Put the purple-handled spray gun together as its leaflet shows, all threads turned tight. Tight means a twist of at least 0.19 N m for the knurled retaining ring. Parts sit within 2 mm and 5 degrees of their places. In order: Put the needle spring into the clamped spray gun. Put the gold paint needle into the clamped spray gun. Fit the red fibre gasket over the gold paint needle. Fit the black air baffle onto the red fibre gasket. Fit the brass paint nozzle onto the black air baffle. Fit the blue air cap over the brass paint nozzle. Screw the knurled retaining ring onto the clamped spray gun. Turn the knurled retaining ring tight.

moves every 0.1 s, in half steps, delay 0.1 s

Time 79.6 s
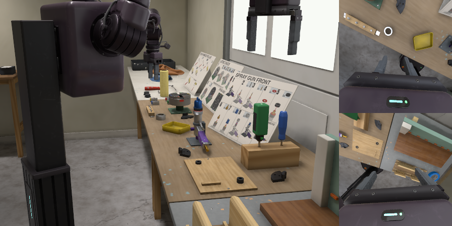C514 R556515459500600500556500417110e489436504 L477566677500600500553500415046e408484655

L506542519
L511566528
L513584533500498500520
L514594535
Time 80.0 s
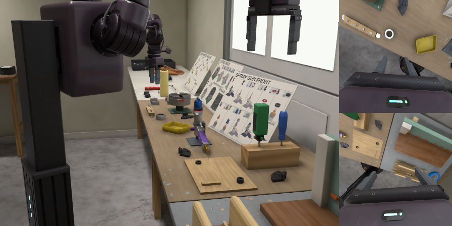C514 R556515459500600500556500417110e489436504 L479577683500600500553500415046e414489655

L514596535
L512598535
L513596533503498499500
L511586528
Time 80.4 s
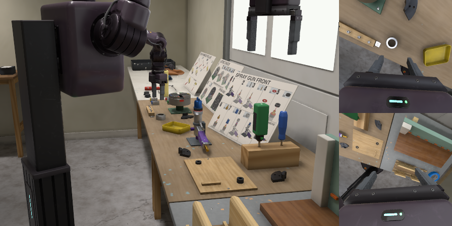C514 R556515459500600500556500417110e489436504 L482599691499600499554500416066e425501654

L509572521e545568483
L504550512501500498500
L500532504
L500512500
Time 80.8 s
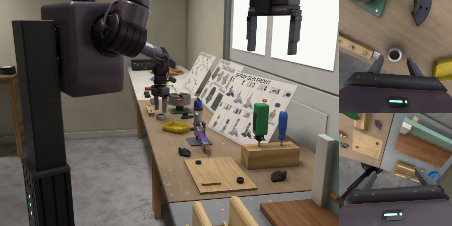C514 R556515459500600500556500417110e489436504 L484613695499600500554500416066e432511651

hold
hold
hold
hold
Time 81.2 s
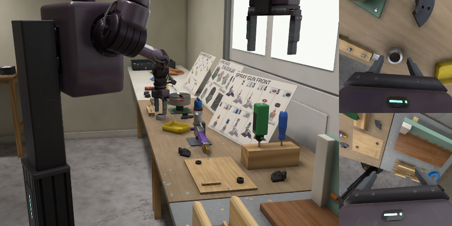C514 R556515459500600500556500417110e489436504 L485614695500600500554500416066e432512651

hold
L496498499
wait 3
L496504499
L496510499
L496518499
